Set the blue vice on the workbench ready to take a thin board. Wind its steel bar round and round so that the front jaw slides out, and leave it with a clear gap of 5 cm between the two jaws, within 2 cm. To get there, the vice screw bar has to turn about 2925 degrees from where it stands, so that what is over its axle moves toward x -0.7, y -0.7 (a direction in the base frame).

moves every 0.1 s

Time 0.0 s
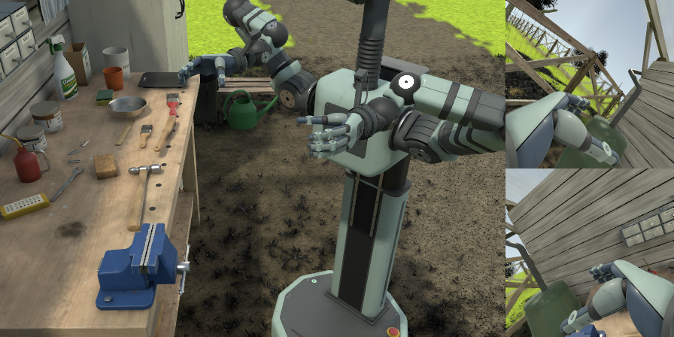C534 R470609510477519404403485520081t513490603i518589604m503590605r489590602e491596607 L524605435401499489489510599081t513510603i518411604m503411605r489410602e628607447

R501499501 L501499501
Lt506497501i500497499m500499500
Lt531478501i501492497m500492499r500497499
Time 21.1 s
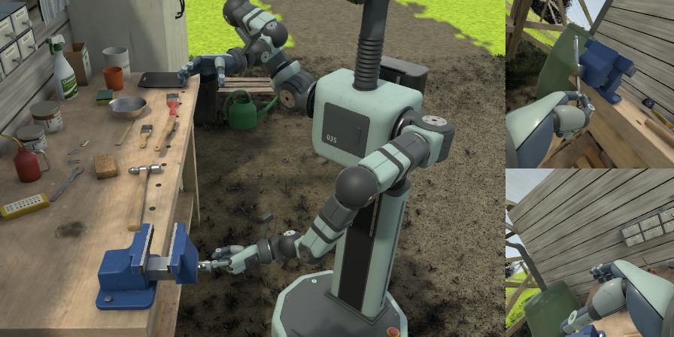C534 R470609510477519404403486520081t513490603i518589604m503590605r489590602e491596607 L476715474412516546545492589000t528435579i524408602m504466554r492468549e557650457

L517500500i500499500
L534499501
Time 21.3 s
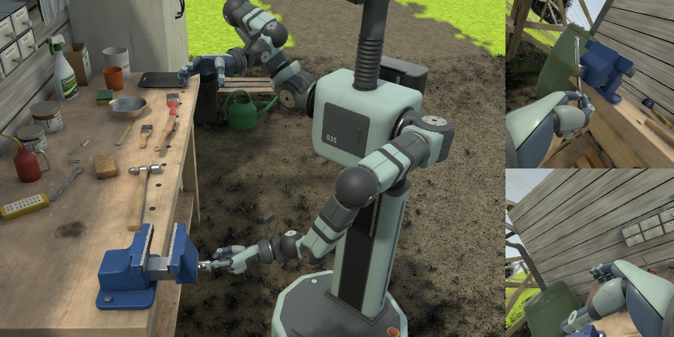C534 R470609510477519404403486520081t513490603i518589604m503590605r489590602e491596607 L476715474412515546545492589000t528435579i524408602m504466554r492468549e557650456

L545495501e504502496
L550492500e517511483
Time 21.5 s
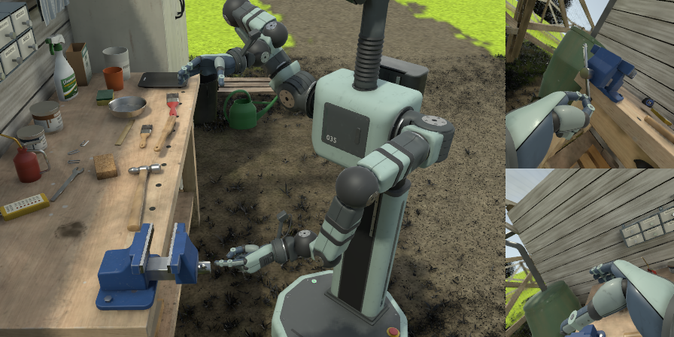C534 R470609510477519404403486520081t513490603i518589604m503590605r489590602e491596607 L488714475413516546545492589000t528435579i524407602m504466554r492468549e557650456

L546490500e537519467
L536487499e546517464
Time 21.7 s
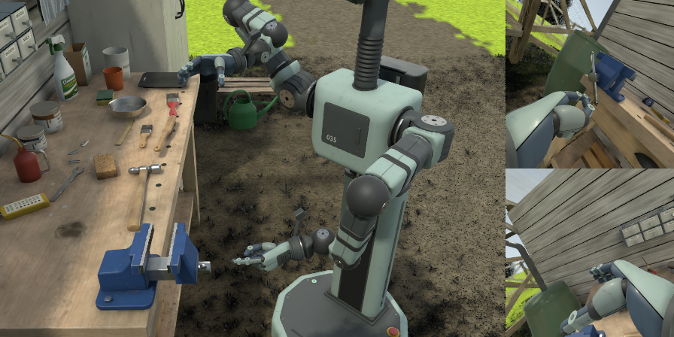C534 R470609510477519404403486520081t513490603i518589604m503590605r489590602e491596607 L496713475413517546545492589000t528435579i524407602m504466554r492468549e565654449

L520490499e532510478
L507496501e510504494
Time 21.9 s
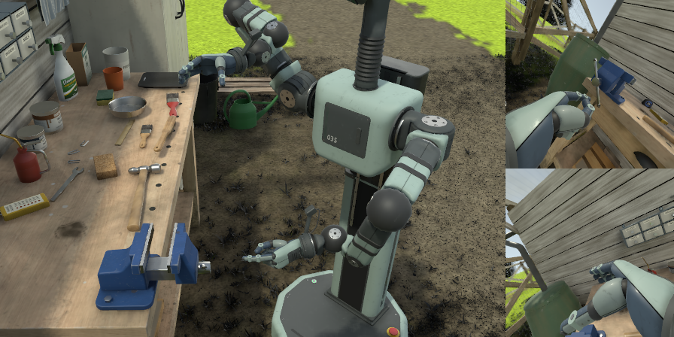C534 R471609510477519404403485520081t513490603i518589604m503590605r489590602e491596607 L503710474412516545545492589000t528435579i524407602m504466554r492468549e573657444

hold
hold
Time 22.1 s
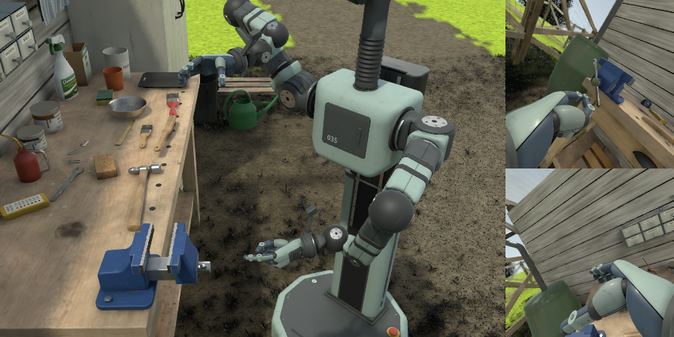C534 R470609510477519405403486520081t513490603i518589604m503590605r489590602e491596607 L503710475412516546545492589000t528435579i524407602m504466554r492468549e573657444

hold
hold
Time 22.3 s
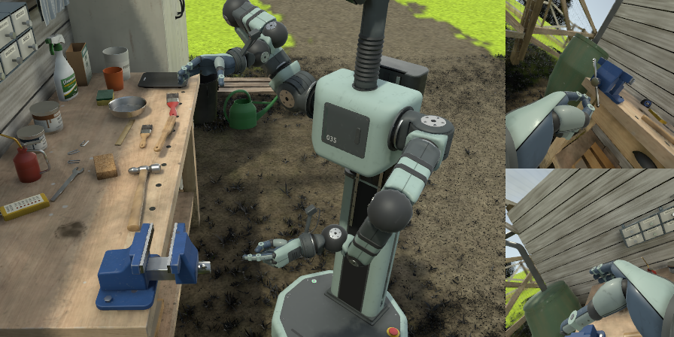C534 R470609510477519404403486520081t513490603i518589604m503590605r489590602e491596607 L502710475412516546545492589000t528435579i524407602m504466554r492468549e573657444

hold
L502499501
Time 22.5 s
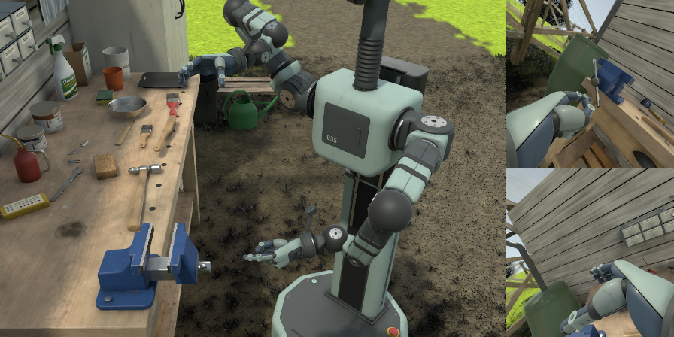C534 R470609510477519404403486520081t513490603i518589604m503590605r489590602e491596607 L503710475412516546545492589000t528435579i524407602m504466554r492468549e573657444

hold
hold
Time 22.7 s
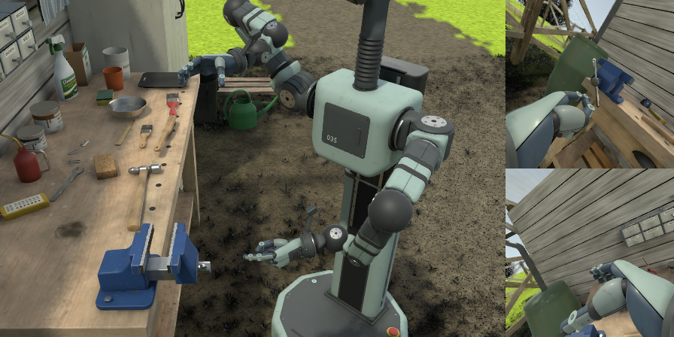C534 R470609510477519404403486520081t513490603i518589604m503590605r489590602e491596607 L503710475413516546545492589000t528435579i524407602m504466554r492468549e573657444

hold
Lt500501502i499500500m500500501
Lt499513513i498501501m500502510r500502504
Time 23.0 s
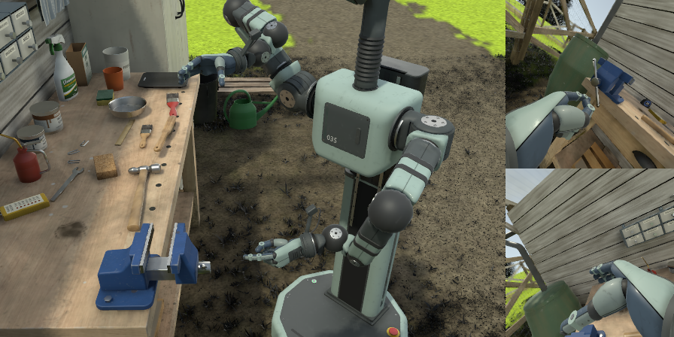C534 R470609510477519404403486520081t513490603i518589604m503590605r489590602e491596607 L503710475413516546545492589000t528435580i524407602m504466554r492468549e573657444

Lt495537525i496502501m500492534r500502523
Lt489560524i495503502m499465548r498483547
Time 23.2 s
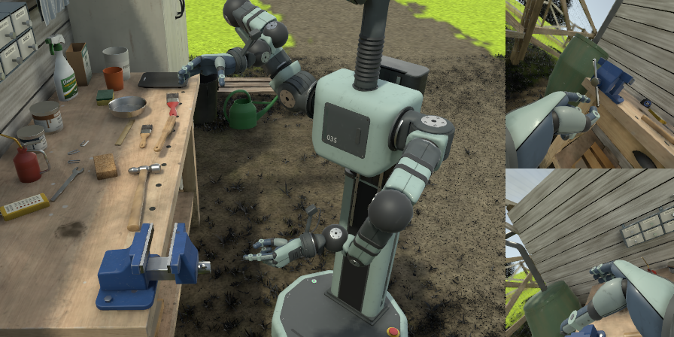C534 R470609510477519404403486520081t513490603i518589604m503590605r489590602e491596607 L503710475413516546545492589006t526456598i522409603m504466577r492472563e573657444

Lt489558513i495503501m499445539r498452548
Lt489544500i497502501m499452518r498446530
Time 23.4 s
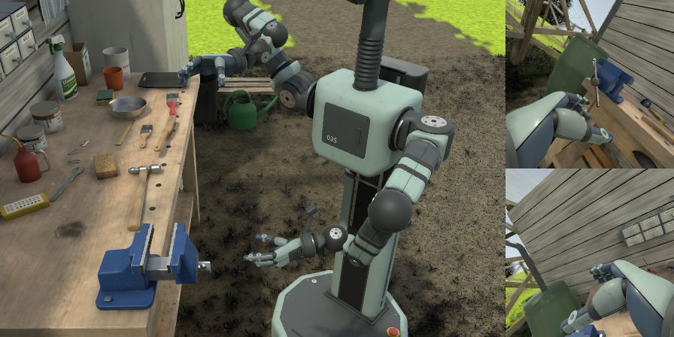C534 R470609510477519404403486520081t513490603i518589604m503590605r489590602e491596607 L503710475413516546545492589063t518494607i518411604m504428606r490442602e573657444

hold
Lm500490499r500484499
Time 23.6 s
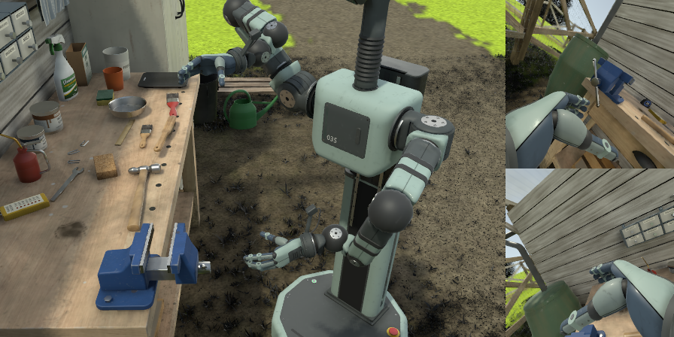C534 R470609510477519404403486520081t513490603i518589604m503590605r489590602e491596607 L503710475413516546545492589081t514506605i518410604m503414606r490421604e573657444

Lr500489498
hold
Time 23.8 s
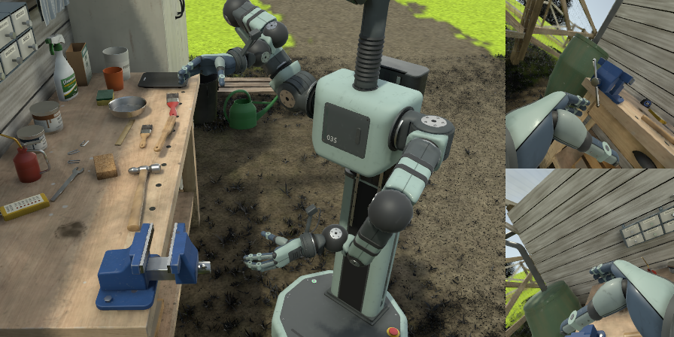C534 R470609510477519404403486520081t513490603i518589604m503590605r489590602e491596607 L503710475413516546545492589081t513510603i518411604m503411605r490413603e573657444

Lt500501500
hold
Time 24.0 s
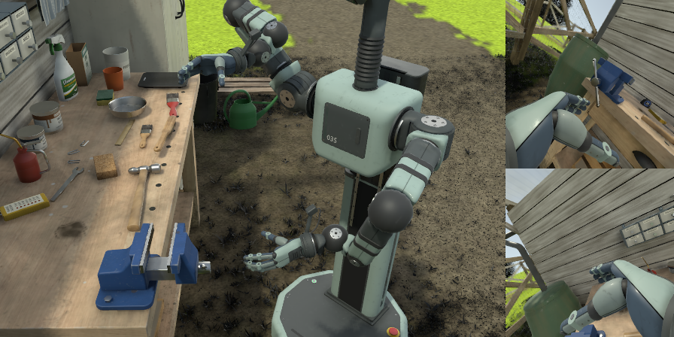C534 R470609510477519404403486520081t513490603i518589604m503590605r489590602e491596607 L503710475413516546545492589081t513510603i518411604m503411605r490410602e573657444

hold
hold
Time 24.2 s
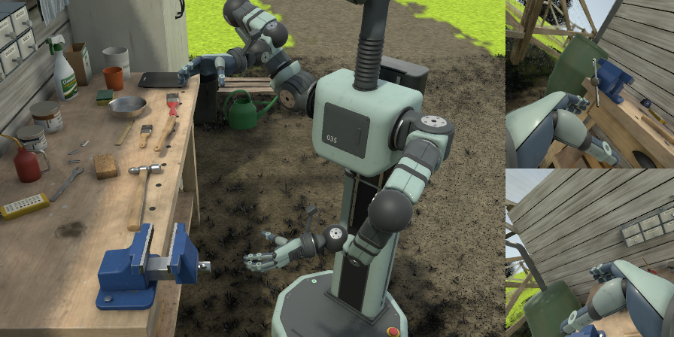C534 R470609510477519404403486520081t513490603i518589604m503590605r489590602e491596607 L503710475413516546545492589081t513511603i518411604m503411605r490410602e573657444

hold
hold
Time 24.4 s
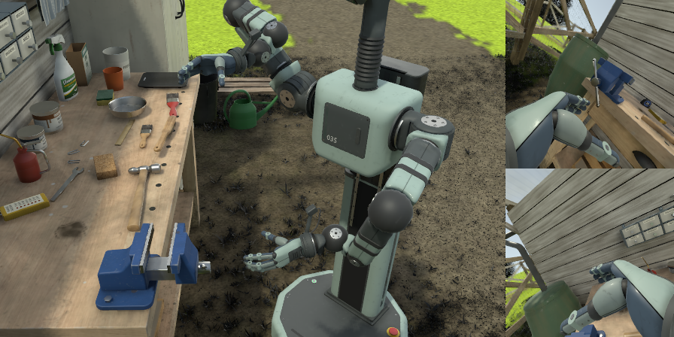C534 R470609510477519404403486520081t513490603i518589604m503590605r489590602e491596607 L503710475413516546545492589081t513511603i518411604m503411605r490410602e573657444

hold
hold
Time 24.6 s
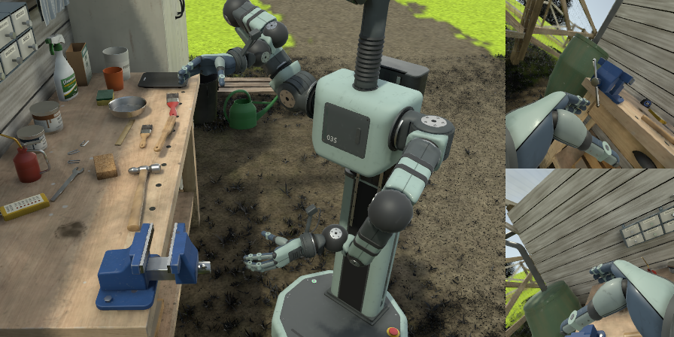C534 R470609510477519404403486520081t513490603i518589604m503590605r489590602e491596607 L503710475413516546545492589081t513511603i518411604m503411605r490410602e573657444

done
